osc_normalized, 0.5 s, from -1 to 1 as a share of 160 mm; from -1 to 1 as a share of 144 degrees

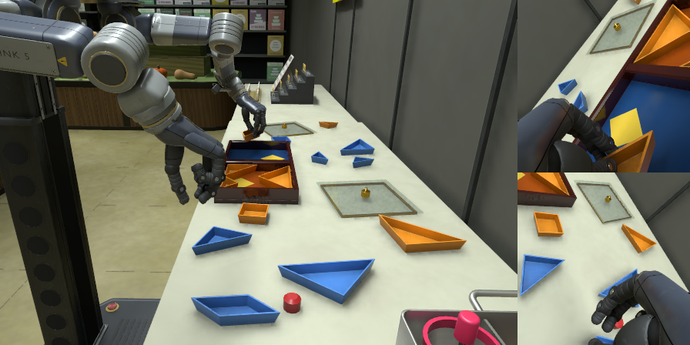R 373 -398 195, -7 -4 -100, 82 57 -8, 13, tips 15 33 124, 23 61 125, 6 61 125, -10 41 66, -21 39 60. L 458 361 92, 9 -4 -99, -85 51 -10, 0, tips 15 -41 124, 25 -52 126, 7 -53 125, -10 -42 56, -22 -42 51. Base. Camera 482 -941 445, -1 93 -36, 100 1 1

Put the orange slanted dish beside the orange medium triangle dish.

[0.000, -0.002, -0.001, 0.000, 0.000, 0.000, 0.71, 0.000, 0.000, 0.000, 0.000, 0.000, 0.000, 0.000, 0.000, 0.000, 0.000, 0.000, 0.000, 0.000, 0.000, 0.000, 0.094, -0.775, 0.003, 0.002, 0.001, -0.227, 1.00, 0.000, 0.000, 0.000, 0.000, 0.000, 0.000, 0.000, 0.000, 0.000, 0.000, 0.000, 0.000, 0.000, 0.000, 0.000, 0.000, 0.000, 0.000]
